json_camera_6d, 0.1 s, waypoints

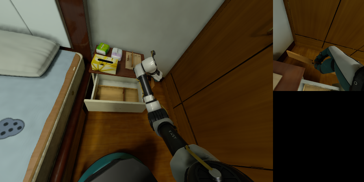R 136 -116 740, -22 16 96, 96 21 19, 1, tips 15 39 124, 24 54 126, 6 55 126, -10 43 56, -22 42 51. Base. Head -33 31. Camera 766, 27 -53 -80
{"arm": {"position": [0.136, -0.116, 0.740], "rotation": [0.175, -0.965, 0.197, 0.959, 0.212, 0.186], "gripper": 0.001, "thumb": [0.015, 0.039, 0.124], "index": [0.024, 0.054, 0.126], "middle": [0.006, 0.055, 0.126], "ring": [-0.010, 0.043, 0.056], "little": [-0.022, 0.042, 0.051]}, "base": [0.000, 0.000, 0.000], "head": [-0.583, 0.546]}

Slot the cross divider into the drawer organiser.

{"arm": {"position": [0.124, -0.114, 0.738], "rotation": [0.088, -0.976, 0.202, 0.959, 0.138, 0.249], "gripper": 0.000, "thumb": [0.016, 0.047, 0.121], "index": [0.023, 0.050, 0.124], "middle": [0.006, 0.051, 0.123], "ring": [-0.010, 0.042, 0.056], "little": [-0.021, 0.041, 0.052]}, "base": [0.000, 0.000, 0.000], "head": [-0.582, 0.546]}
